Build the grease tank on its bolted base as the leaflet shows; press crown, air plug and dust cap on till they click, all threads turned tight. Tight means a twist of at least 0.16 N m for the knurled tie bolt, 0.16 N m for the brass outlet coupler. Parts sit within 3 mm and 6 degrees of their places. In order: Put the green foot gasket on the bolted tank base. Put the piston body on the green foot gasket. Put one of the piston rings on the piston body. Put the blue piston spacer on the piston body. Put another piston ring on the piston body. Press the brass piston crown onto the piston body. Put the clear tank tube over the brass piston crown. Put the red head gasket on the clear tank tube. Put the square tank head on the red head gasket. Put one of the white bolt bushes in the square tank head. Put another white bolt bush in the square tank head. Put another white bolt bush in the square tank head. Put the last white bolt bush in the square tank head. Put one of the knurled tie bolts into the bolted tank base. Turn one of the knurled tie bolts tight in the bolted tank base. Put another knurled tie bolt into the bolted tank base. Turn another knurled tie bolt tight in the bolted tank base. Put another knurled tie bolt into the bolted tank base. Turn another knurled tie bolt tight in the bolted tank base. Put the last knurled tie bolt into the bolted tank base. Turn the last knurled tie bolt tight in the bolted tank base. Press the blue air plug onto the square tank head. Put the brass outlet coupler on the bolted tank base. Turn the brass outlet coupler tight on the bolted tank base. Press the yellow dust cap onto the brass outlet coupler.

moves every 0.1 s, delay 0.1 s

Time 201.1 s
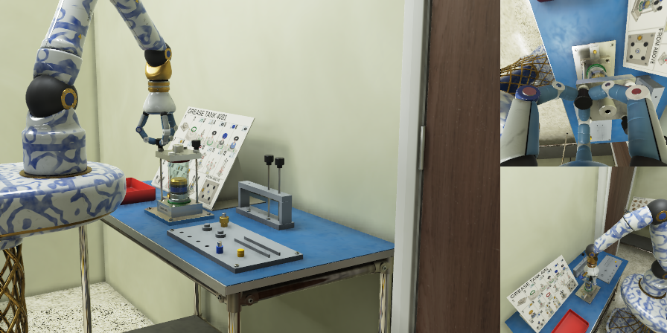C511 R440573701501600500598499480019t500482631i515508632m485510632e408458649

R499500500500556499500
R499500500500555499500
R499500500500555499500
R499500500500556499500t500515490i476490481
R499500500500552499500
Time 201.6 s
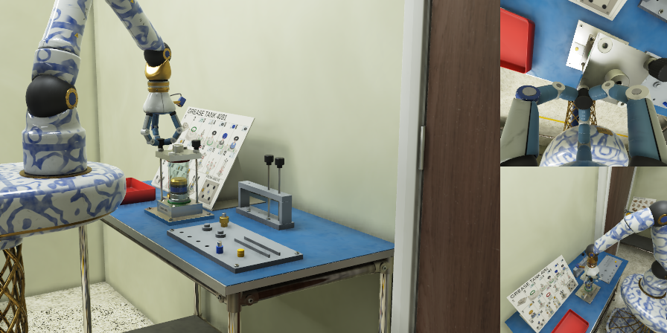C511 R440573701501600500529499404019t500483631i515508632m486510632e404458651

R500500500500532500500
hold
hold
hold
Rt500508495i487495491m512491491
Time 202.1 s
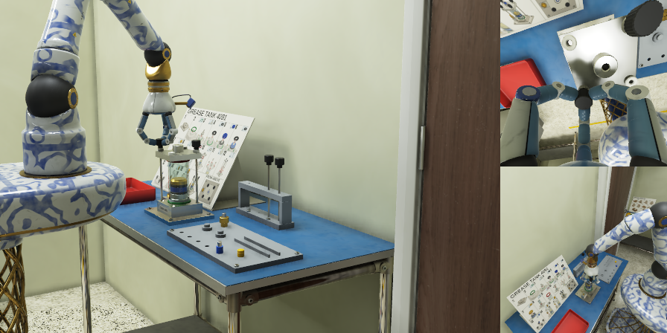C511 R440573701501600500479500402019t500483631i515508632m485510632e402458652

Rt500500501i499500500m501500500
R499500500500499500500t500499500i501500500m499500500
R499500501500496500500t500498500i501501500m499501500
R500501500499486500500t500498500i501501500m498501500
R500501500499474500500t500497500i501501500m498501500
R500500500500461500500t500494501i505503500m494503500
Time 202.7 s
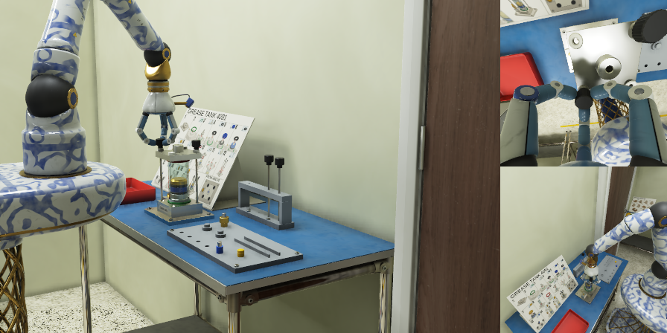C511 R440574701501600499495499400024t500480631i518510632m484511632e402458652

R500500500500451501500t500495501i505503500m495502500
R500500500500447501500t500497501
R501499500500446501500i501501500
R500499499500446501500
R500500500500445501500
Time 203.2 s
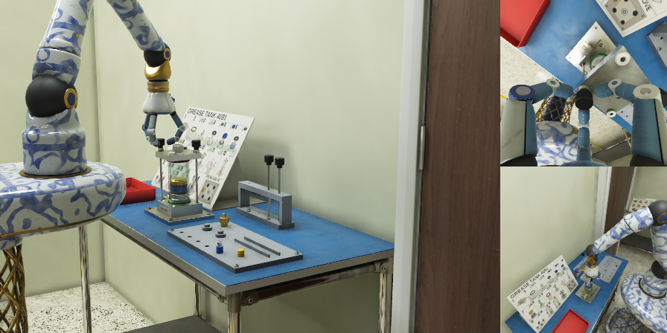C511 R440574701502600499579498439035t500475633i522513632m479513633e406458650

R500500500500445501500
R500500500500446501500
R500500500500446501500
R501500500500446500500
R501499499500446500500
